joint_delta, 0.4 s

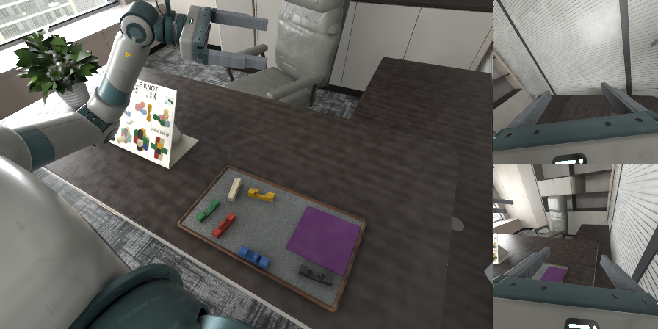R joints -19 36 83 142 -79 87 5, 339 -489 426, 90 28 -32, 22 -95 -22, 128. L joints 53 30 -27 123 -111 62 -6, 624 27 507, 48 -85 -21, -87 -44 -21, 128. Torso joints 778. Base. Camera 98 -269 746, 57 40 -72, 51 -86 -8

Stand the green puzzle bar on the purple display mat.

R513519455481491494464460 L500499500499500500500500 B500500500
